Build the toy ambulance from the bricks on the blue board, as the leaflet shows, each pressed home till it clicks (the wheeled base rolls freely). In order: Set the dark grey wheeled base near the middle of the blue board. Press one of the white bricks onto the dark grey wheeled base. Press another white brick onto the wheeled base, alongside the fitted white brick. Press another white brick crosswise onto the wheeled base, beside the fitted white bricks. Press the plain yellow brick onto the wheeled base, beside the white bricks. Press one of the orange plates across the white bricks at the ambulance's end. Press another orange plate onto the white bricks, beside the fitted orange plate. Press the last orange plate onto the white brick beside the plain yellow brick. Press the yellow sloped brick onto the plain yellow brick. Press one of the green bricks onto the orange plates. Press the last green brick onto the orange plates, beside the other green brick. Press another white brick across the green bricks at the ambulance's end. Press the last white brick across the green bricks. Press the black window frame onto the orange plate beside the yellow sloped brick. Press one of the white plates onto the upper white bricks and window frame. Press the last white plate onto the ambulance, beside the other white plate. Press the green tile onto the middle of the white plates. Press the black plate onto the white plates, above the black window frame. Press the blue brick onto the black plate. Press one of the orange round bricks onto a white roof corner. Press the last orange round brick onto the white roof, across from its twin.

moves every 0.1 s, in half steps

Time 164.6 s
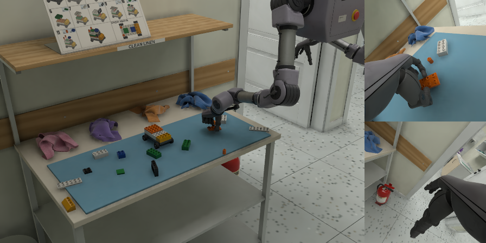C527 R663677784500600500440500580096t515488623i526605624m505606625r484606622l460602603e729652707 L535728683499600504538504408015t515475608i523435610m505456566r488459559l473461553e597652606

L420452468505484497500
L409458464505482497500m500499498r500499498l500499499
L405464463507482497500
L401468462506482499500
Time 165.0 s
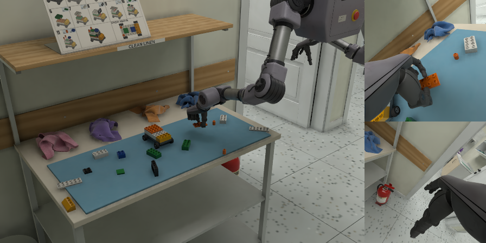C527 R663677784500600500440500580096t515488623i526605624m505606625r484606622l460602603e729652707 L516720676501600507550506413015t515475609i523435611m505455563r488458556l472460552e580644597

L401474460506480499500
L401476460506480499500
L399480460506480499500
L398482458506480499500
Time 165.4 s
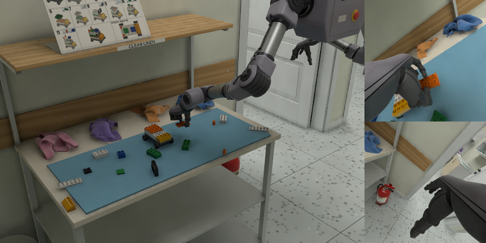C527 R663677784500600500440500580096t515488623i526605624m505606625r484606622l460602603e730652707 L496715668501599512561509422015t515475609i523435611m505455563r488458556l472460552e566635594

L401488460506480499500
L405492461506482499500
L415498467504484501500
L428502471504486501500
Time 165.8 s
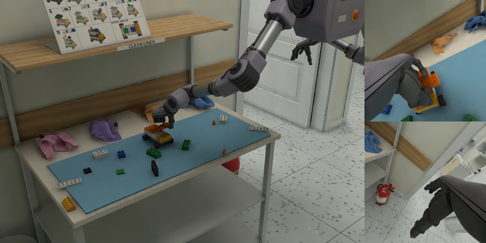C527 R663677784500600500440500580096t515488623i526605624m505606625r484606622l460602603e729652707 L477714660500599516571511430015t515475609i523435611m505455563r488458556l472460552e556631597

L449510479502488500500
L470514487
L487512494500498500500
L496504499
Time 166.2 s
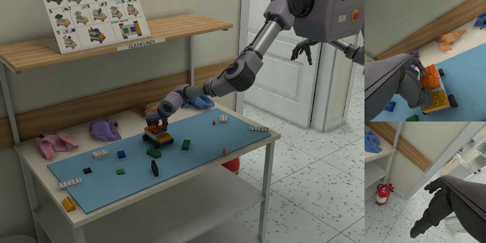C527 R663677784500600500440500580096t515488623i526605624m505606625r484606622l460602603e729652707 L471716658500598518573512433015t515475609i523435611m505455563r488458556l472460552e553632602

hold
L500500500
L500502500500498502500
L502508498495498503500
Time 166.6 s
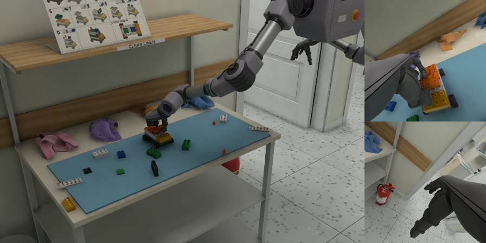C527 R663677784500600500440500580096t515488623i526605624m505606625r484606622l460602603e729652707 L471716658499599517574512434015t515475609i523435611m505455563r488458556l472460552e553632602

L505514497493500507500
L502514498
L500512498t501495498i499506496m500500499l500500499
L498508502
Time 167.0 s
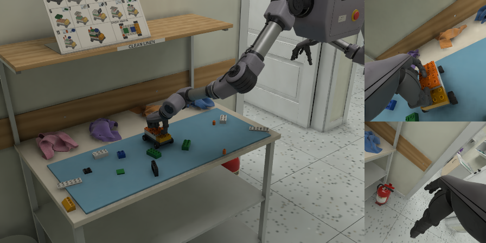C527 R663677784500600500440500580096t515488623i526605624m505606625r484606622l460602603e729652707 L472719658496599514573512433015t515475609i523435610m505455563r488458556l472460551e555635603

L497508504
hold
L498504500
L500506498
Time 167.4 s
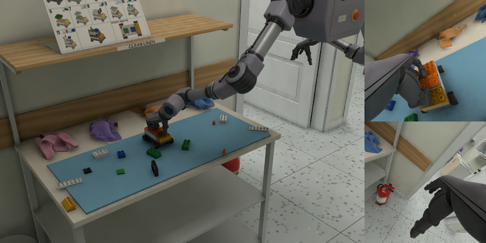C527 R663677784500600500440500580096t515488623i526605624m505606625r484606622l460602603e729652707 L471720658496599514573512433015t515475609i523435610m505455562r488458556l472460551e555636604

L500508500
hold
hold
hold
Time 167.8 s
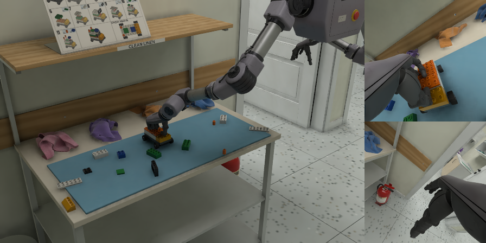C527 R663677784500600500440500580096t515488623i526605624m505606625r484606622l460602603e729652707 L471720658496599514573512433015t515475609i523435610m505455562r488458556l472460551e555636605

L500502500498500498500
L500504500497500495500
L500506500499500496500
L500508498
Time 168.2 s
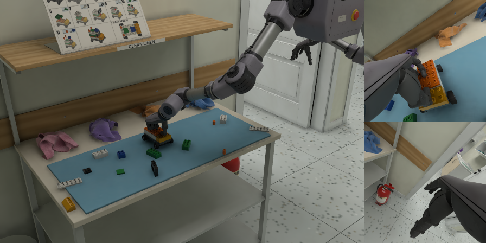C527 R663677784500600500440500580096t515488623i526605624m505606625r484606622l460602603e729652707 L471721658498599513573510433015t515475608i523434610m505455562r488458556l472460551e554636606

hold
hold
hold
L500502498t501498500i500504499
